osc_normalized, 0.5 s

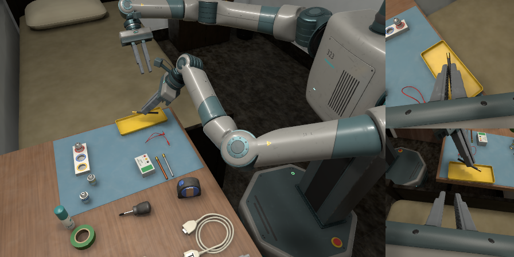R 645 -458 118, -11 68 -73, 99 16 0, 22. L 678 -275 61, 63 -18 -75, -28 -96 0, 7. Camera 697 513 733, -18 -68 -71, -97 25 0

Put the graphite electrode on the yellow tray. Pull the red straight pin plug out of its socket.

[0.000, 0.000, 0.000, 0.000, 0.000, 0.000, 0.66, 0.005, -0.021, -0.028, 0.006, -0.007, 0.055, 1.00]
